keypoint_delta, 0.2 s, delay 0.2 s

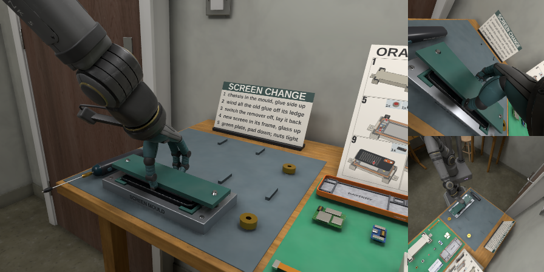R -62 246 461, 3 100 -2, 56 0 83, 51, tips 13 8 104, 17 71 105, 3 71 105. Base. Camera 286, 1 34 94, 100 -2 0

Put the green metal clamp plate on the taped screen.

R499501501498500493503500502t500497500i500503500m500503500 B500500500
